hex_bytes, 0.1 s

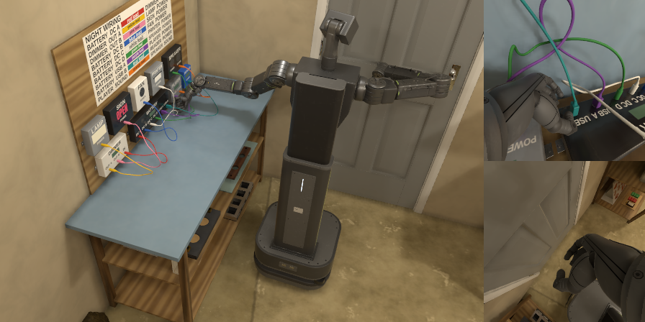R 713 1177 2016, -47 71 53, 81 58 -7, 12, tips 14 22 91, 14 56 92, 6 37 63, -8 34 56, -18 33 50. L -339 1279 2002, -91 3 -41, -5 -100 5, 20, tips 14 -17 90, 14 -62 91, 6 -36 63, -8 -34 55, -18 -33 50. Base. Camera 2120, 2 64 77, 100 -3 0

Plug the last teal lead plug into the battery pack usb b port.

800800800800800800DAB80080080080080080080080080080080080080080080081784F7CD800800800BFD800800800800800800800800800800800800800800800800800800
